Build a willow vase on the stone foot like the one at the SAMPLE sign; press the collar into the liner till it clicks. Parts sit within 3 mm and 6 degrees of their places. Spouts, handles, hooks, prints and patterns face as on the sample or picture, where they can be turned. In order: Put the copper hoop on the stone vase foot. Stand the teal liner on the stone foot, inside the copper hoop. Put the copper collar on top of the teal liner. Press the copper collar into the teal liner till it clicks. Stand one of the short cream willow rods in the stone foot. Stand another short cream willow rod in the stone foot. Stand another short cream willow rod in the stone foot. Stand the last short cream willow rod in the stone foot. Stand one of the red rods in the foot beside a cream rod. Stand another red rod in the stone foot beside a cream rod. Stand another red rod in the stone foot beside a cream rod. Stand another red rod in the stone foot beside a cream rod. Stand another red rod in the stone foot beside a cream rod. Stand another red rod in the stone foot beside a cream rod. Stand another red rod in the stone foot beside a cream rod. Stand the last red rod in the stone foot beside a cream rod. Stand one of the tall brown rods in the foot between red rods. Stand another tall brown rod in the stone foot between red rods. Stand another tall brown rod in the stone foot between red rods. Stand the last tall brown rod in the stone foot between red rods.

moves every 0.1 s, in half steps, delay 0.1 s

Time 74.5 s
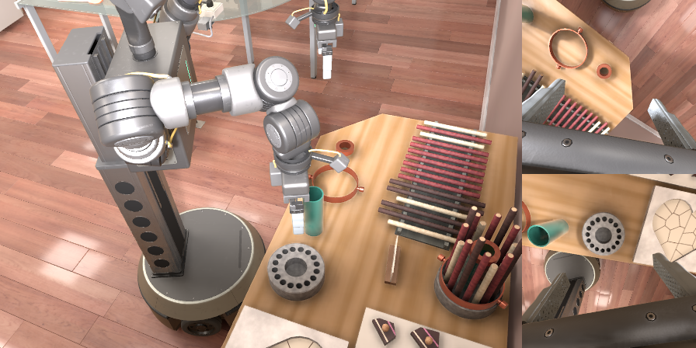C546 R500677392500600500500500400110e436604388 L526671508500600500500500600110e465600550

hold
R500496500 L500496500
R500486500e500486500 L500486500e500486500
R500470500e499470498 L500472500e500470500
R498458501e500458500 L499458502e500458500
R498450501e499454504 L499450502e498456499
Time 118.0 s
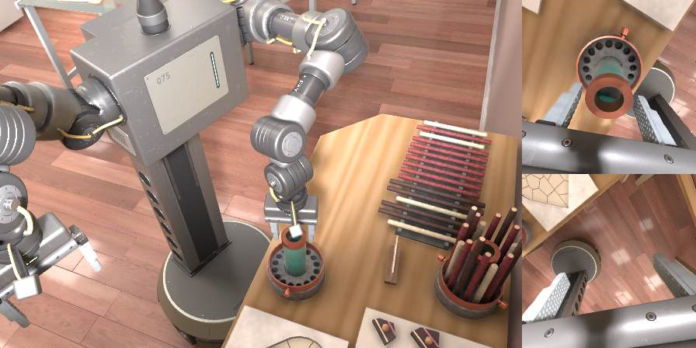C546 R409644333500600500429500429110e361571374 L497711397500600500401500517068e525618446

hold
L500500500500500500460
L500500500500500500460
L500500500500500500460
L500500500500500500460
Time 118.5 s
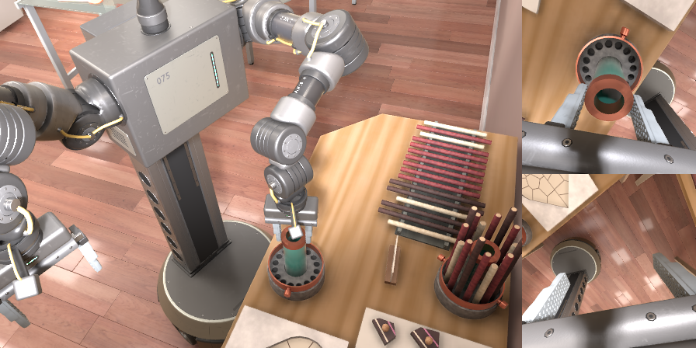C546 R409644333500600500429500429110e361571374 L497712397500600500401500517056e525618446

L500500500500500500490
L501500502500500500490
L501500502500500500490
hold
L500500500
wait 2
L500494500
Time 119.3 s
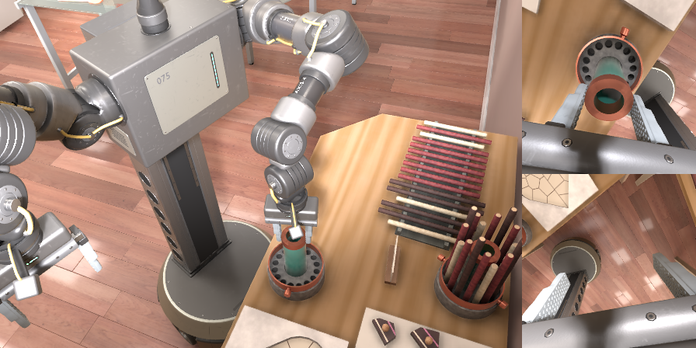C546 R409644333500600500429500429110e361571374 L497712397500600500401500517056e525618446

L500486500
L500482500
L501482502
L501484502
hold
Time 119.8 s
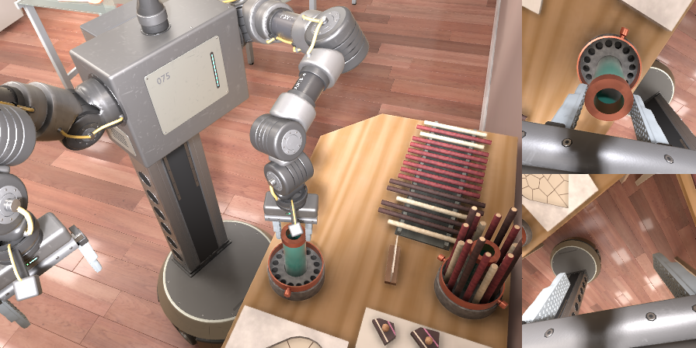C546 R409644333500600500429500429110e361571374 L497709397500600500401500517056e525616447

L500496500
hold
hold
L500506500
L501512502
L501514502
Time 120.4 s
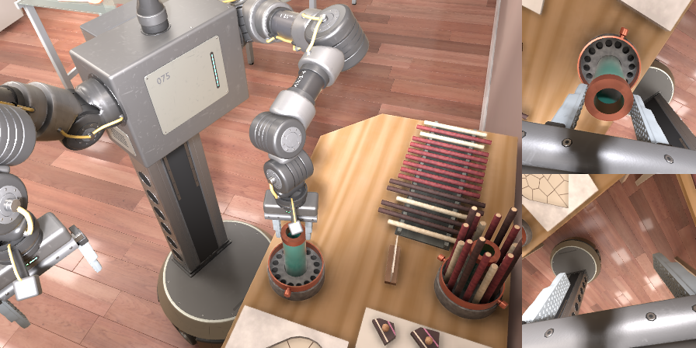C546 R409644333500600500429500429110e361571374 L497709397500600500401500517056e525616447

L500512500
L500508500
L500506500498500501526
hold
L500500500500500500500
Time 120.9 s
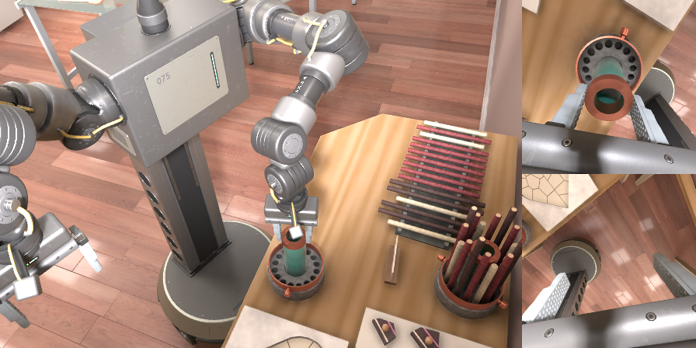C546 R409644332500600500429500429110e361571374 L497712397500600500401500517056e526618446

hold
hold
hold
hold
hold
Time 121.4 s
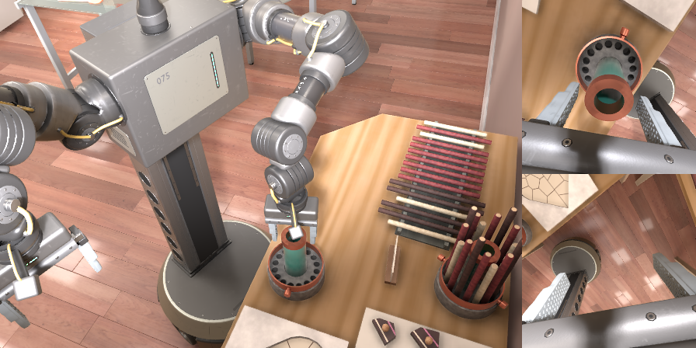C546 R409644333500600500429500429110e361571374 L497712397500600500401500517082e526618446

L501496502
L501476502
L500458500
L501456504500498500500
L508462508500496500460
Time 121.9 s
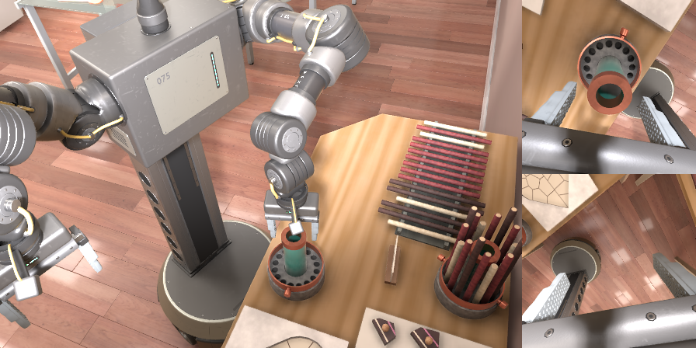C546 R409644332500600500429500429110e361571374 L497707397500600500401500517082e526615447

L530474519498486499460e526476526
L553486529495476497460
L568500540495468497460
L578508544493464498470
L577520542493462498500
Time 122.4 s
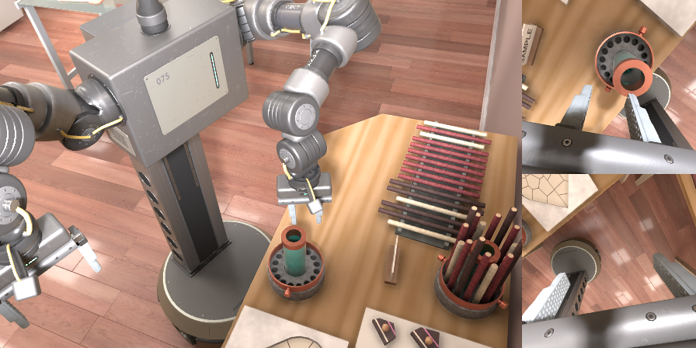C546 R409644332500600500429500429110e361571374 L507701403502600497400502500042e534610455

L574528538493462496500
L572534537493462496500
L569540536493462496500
L567544536493462498500
L566548539495462497500e537530540
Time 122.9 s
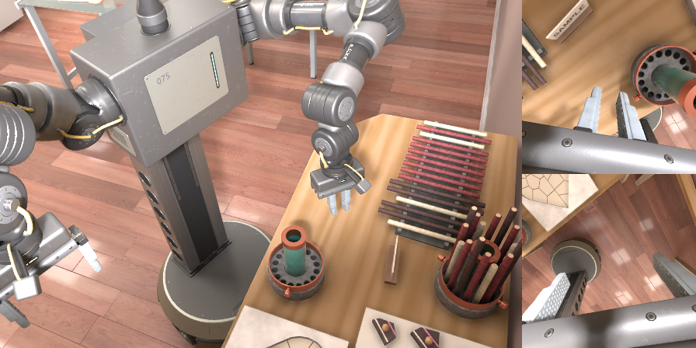C546 R409644333500600500429500429110e361571374 L527709413507599491406504465021e550617468

L566548539495464495500
L565550537493464496500
L565550537493462496500
L565548535493462496500
L566546530493462496500
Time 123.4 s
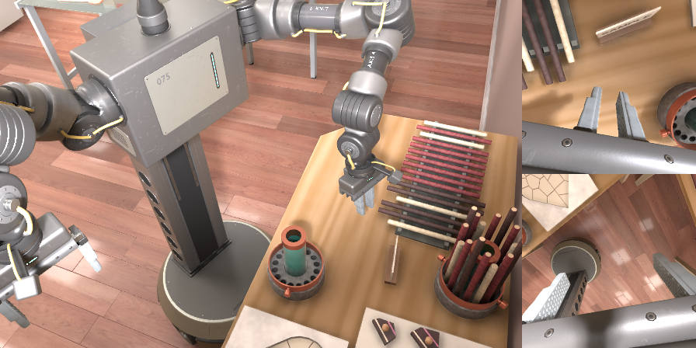C546 R409644333500600500429500429110e361571374 L545723423513599489424503435021e559627479

L567544526493464496500
L561542521495466495500
L554538515495470497500
L540536510495478497500
L524534506498488499500e502522501
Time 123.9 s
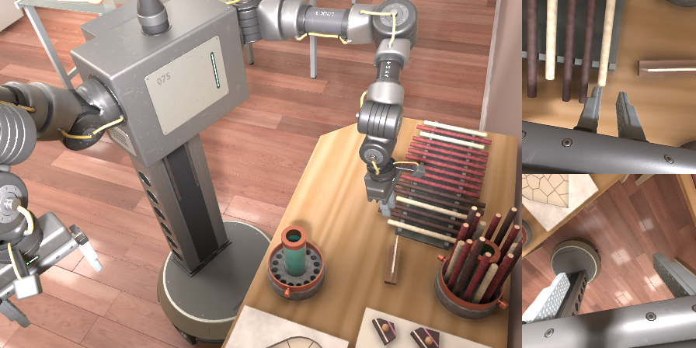C546 R409644333500600500429500429110e361571374 L561734430520597489449501414021e564636487

L513528501498494499500e501516496
L504522501e501512496
L498514501500500500500
hold
hold
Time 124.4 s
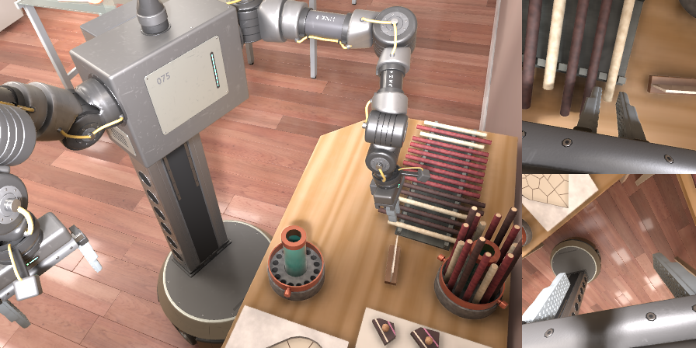C546 R409644333500600500429500429110e361571374 L565741430522597489455500411021e565641487

L500498500
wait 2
L500514500
L498530501
L498534501
L499530498
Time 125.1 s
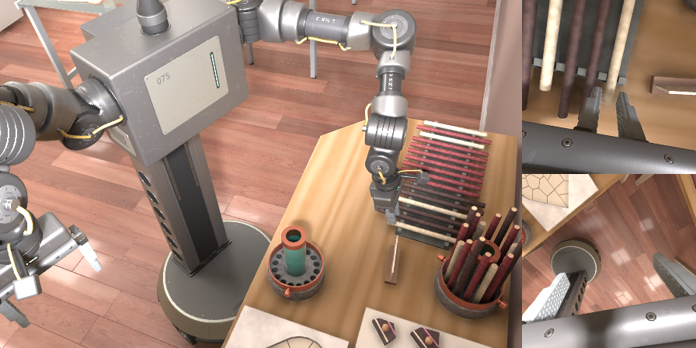C546 R409644333500600500429500429110e361571374 L565744430521597489455500411021e564643487

L500522500
L498514501
hold
L501502502
L501502502500498500479
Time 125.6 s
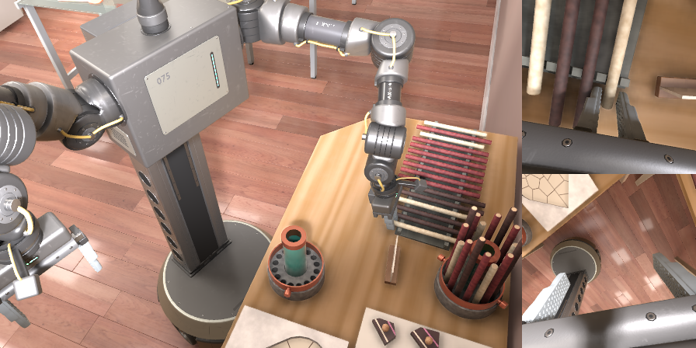C546 R409644333500600500429500429110e361571374 L564750430521597489455500411021e564647486

hold
hold
hold
hold
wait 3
L500482500
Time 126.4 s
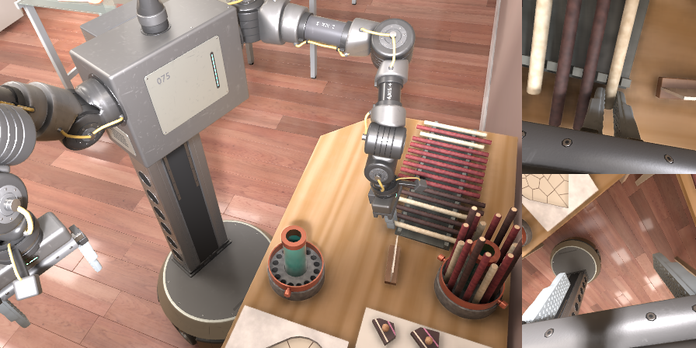C546 R409644333500600500429500429110e361571374 L564750430522597489456500410012e564647486

L500464500
L493456498501500504500
L482454496503498510500
L463442493505496519500
L448426491510494529500
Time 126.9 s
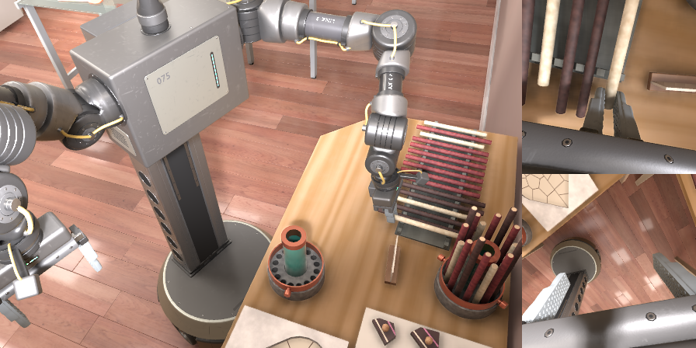C546 R409644333500600500429500429110e361571374 L563741430518598490456499410012e564641487

L437420490512494536500
L432420487510494539500e491454488
L432426487510494539500e491460488
L433426489512492538500e490472486
L433430489512492538500e490474486
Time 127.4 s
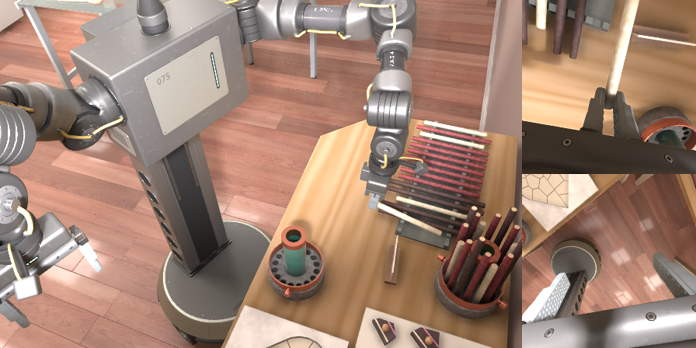C546 R409644333500600500429500429110e361571374 L547722427488599499462494408012e563630485

L432436487510494537500e488470485
L434440486510494537500e487478483
L434442486510492539500e490490484
L434446484510492539500e492502484
L436450484510494537500
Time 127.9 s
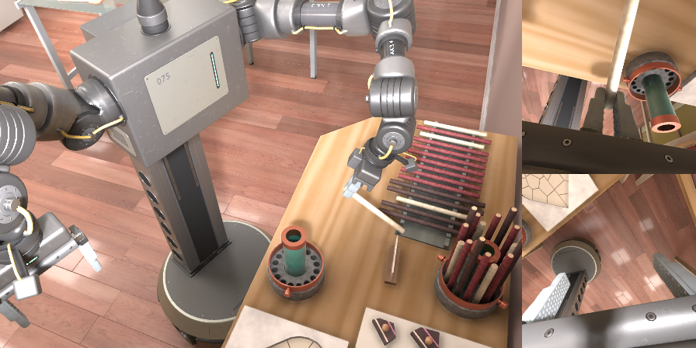C546 R409644333500600500429500429110e361571374 L529704424456589506471492405012e560624481

L436456486512494536500
L436460484512492538500e494512485
L435464482510492539500e497520488
L435468482510494537500
L436474484510492537500
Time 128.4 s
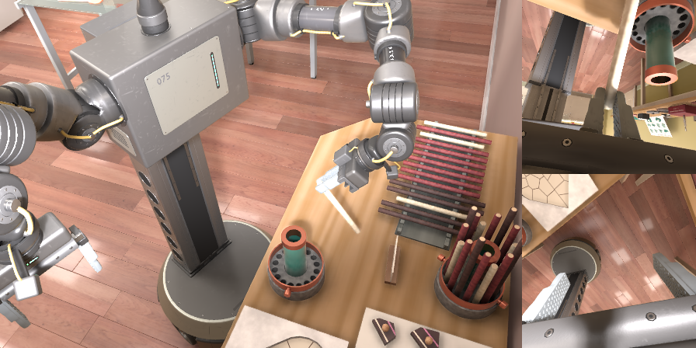C546 R409644333500600500429500429110e361571374 L512693419428568510480494402012e558628476

L438478483510492537500
L440482485510492537500
L438488485510492537500
L445496486509494533500
L457502485507494527500
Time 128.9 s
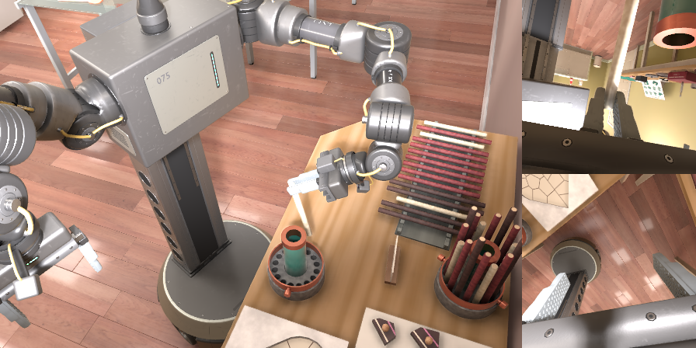C546 R409644333500600500429500429110e361571374 L495687415409540510488498401012e558644474

L473508482505496519500
L487514483503498512500
L498516484500498506500
L504516484
L504510491
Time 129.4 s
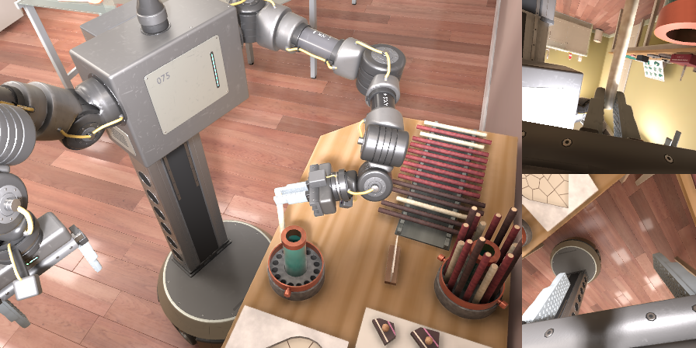C546 R409644333500600500429500429110e361570374 L488690410403524508491500400012e554654471

hold
hold
hold
L501512502502500499500
L501524502
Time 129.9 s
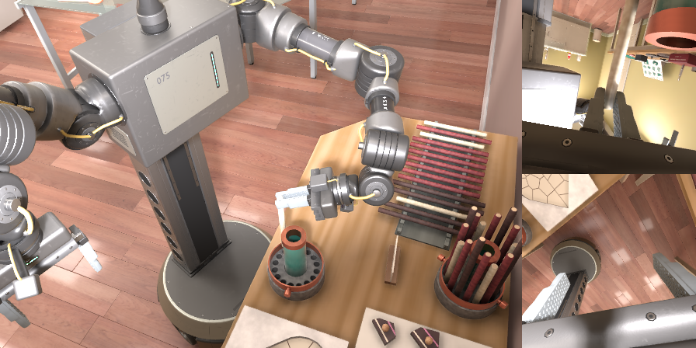C546 R409644333500600500429500429110e361570374 L489691409403524508492500400012e554654470

L500528500
L500526500
L500522500
L500518500
L500514500
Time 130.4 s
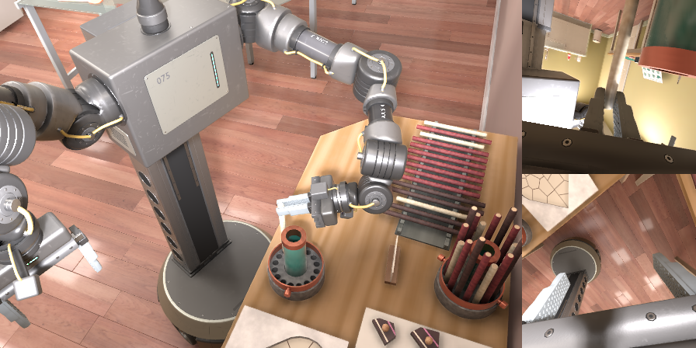C546 R409644333500600500429500429110e361570374 L489698409403524508492501400012e552657469

L500510500
hold
L500502500
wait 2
L501500502
hold
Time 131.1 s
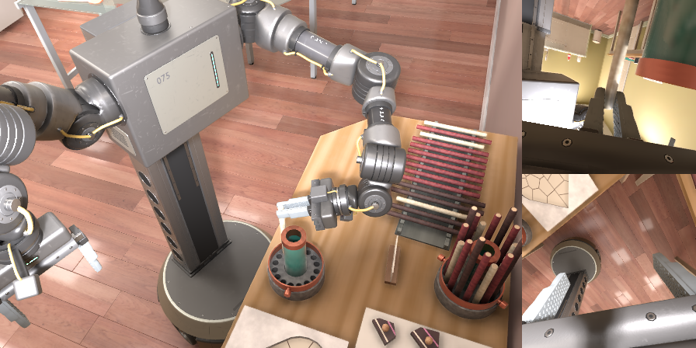C546 R409644333500600500429500429110e361570374 L489700409403524508492500400012e552657468

L500502500
L500510500
L500518500
L500524500
L500522500
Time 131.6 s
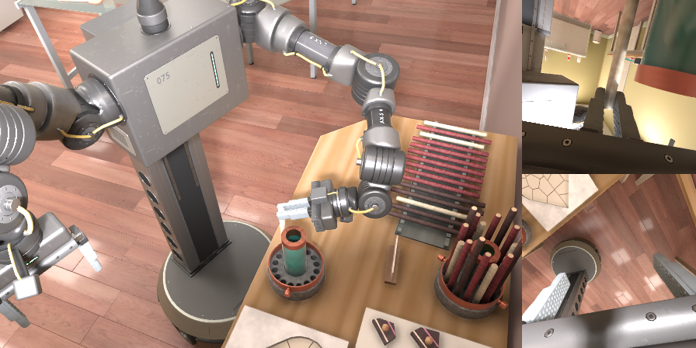C546 R409644333500600500429500429110e361570374 L489702409403524508492500400012e551658468

L500518500
L499512502
L499506502
hold
hold
